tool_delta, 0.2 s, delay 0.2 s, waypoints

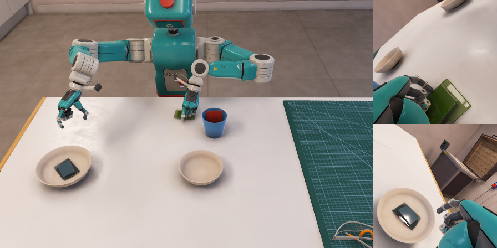R -330 584 707, 10 95 -29, -72 -13 -69, 40, tips 10 -3 76, 10 65 77, 4 29 49, -7 27 43, -14 25 39. L -32 701 877, -27 96 4, 14 -1 99, 30, tips 11 -3 72, 10 -57 73, 4 -29 49, -6 -27 44, -14 -26 39. Camera 1501, -2 65 76, 100 3 0

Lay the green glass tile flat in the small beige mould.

R500500500500500500500t500500500i500500499m500500499r500500498l500500499 L499500502500500500483t499492499i501508499m500500498r500500498l500500498
